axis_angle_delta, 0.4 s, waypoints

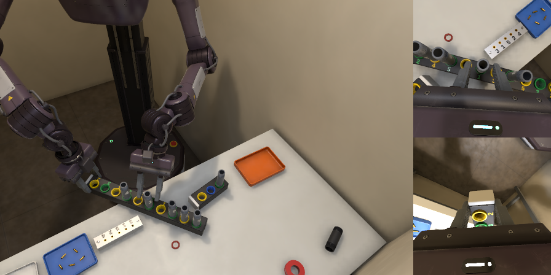R 550 -2 31, 8 23 -97, -94 34 0, 45. L 615 186 88, 57 -10 -82, -17 -99 0, 40. Camera 1006 301 820, -64 5 -77, -1 100 7

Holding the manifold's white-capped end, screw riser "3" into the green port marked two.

right position: 0.0 0.0 0.0; rotation: 0.74 -0.36 -0.56 0.3; gripper: 3.5
left position: 1.0 -0.1 -1.4; rotation: 0.75 0.62 -0.21 0.4; gripper: 3.1
